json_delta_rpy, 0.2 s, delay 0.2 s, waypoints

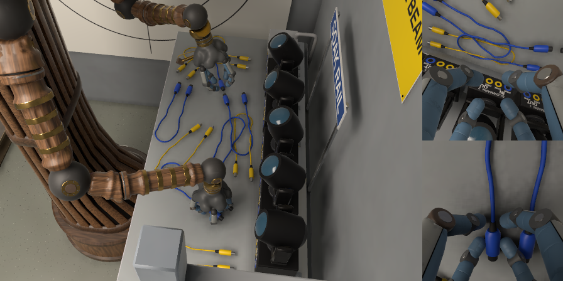R 580 -318 20, 0 0 -100, 97 23 0, 36, tips 0 -27 179, 28 0 179, 0 28 179, -27 0 179. L 563 97 255, 34 -10 -94, -83 44 -35, 43, tips 0 32 179, 31 0 178, 0 -31 178, -31 0 179. Base. Camera 632 -955 1391, -5 57 -82, 99 12 2

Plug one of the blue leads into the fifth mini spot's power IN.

{"right": {"position": {"x": -0.1, "y": 0.4, "z": -0.5}, "rotation": {"roll": -0.1, "pitch": -0.3, "yaw": 0.0}, "grip": 0.15, "thumb": {"thumb_x": 0.0, "thumb_y": 8.1, "thumb_z": 0.1}, "index": {"index_x": -7.5, "index_y": 0.0, "index_z": 0.1}, "middle": {"middle_x": -0.2, "middle_y": 1.3, "middle_z": -0.1}, "ring": {"ring_x": 0.0, "ring_y": 0.5, "ring_z": -1.0}}, "left": {"position": {"x": 0.6, "y": -0.3, "z": -0.4}, "rotation": {"roll": -0.1, "pitch": 0.3, "yaw": 0.0}, "thumb": {"thumb_x": 0.0, "thumb_y": 0.1, "thumb_z": 0.0}, "index": {"index_x": 0.3, "index_y": 0.0, "index_z": 0.1}, "middle": {"middle_x": 0.0, "middle_y": -0.3, "middle_z": 0.1}, "ring": {"ring_x": -0.7, "ring_y": 0.0, "ring_z": -0.2}}, "base": {"forward": 0.4, "left": -0.7, "turn_left": 0.0}}
